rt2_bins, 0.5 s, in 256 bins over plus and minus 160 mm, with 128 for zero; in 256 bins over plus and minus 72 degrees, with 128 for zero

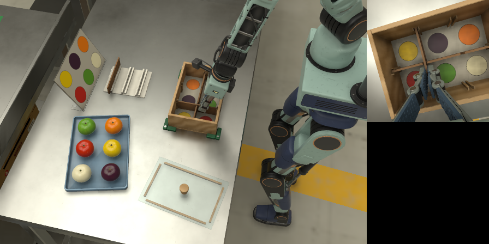R 382 174 46, 25 1 -97, 5 -100 0, 3. Base. Camera 234 971 1174, 15 -53 -84, -96 -27 0

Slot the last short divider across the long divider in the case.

0 128 128 128 128 128 128 188 128 128 128
